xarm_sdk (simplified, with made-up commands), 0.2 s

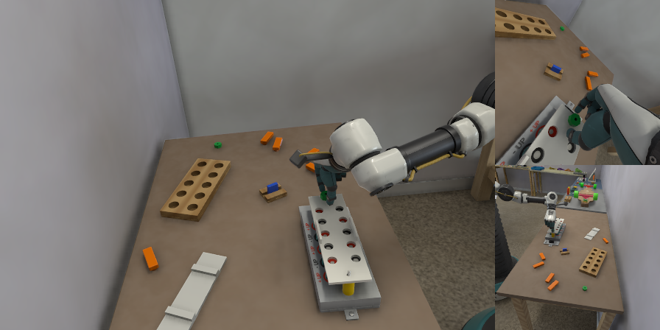R 606 -337 96, -1 -2 -100, -20 -98 2, 19, tips 14 23 124, 15 71 125, 7 43 69, -10 40 60, -22 40 55. Base. Camera 986 292 667, -25 -80 -55, -93 36 -10
arm.set_servo_cartesian([606.4, -337.0, 96.3, 178.8, 0.2, -11.4])
arm.set_gripper_position(166)
arm.move_thumb(14.2, 23.2, 124.1)
arm.move_index(15.4, 70.6, 125.2)
arm.move_middle(6.8, 43.3, 68.7)
arm.move_ring(-10.2, 40.4, 60.0)
arm.move_little(-21.7, 39.8, 54.7)
base.move(0.0, 0.0, 0.0)

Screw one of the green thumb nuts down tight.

arm.set_servo_cartesian([606.6, -338.1, 96.4, 178.8, 0.3, -11.4])
arm.set_gripper_position(163)
arm.move_thumb(14.7, 23.1, 124.6)
arm.move_index(15.2, 70.3, 125.1)
arm.move_middle(5.8, 43.1, 73.2)
arm.move_ring(-10.2, 40.9, 63.3)
arm.move_little(-21.0, 39.5, 56.6)
base.move(0.1, 0.0, 0.0)
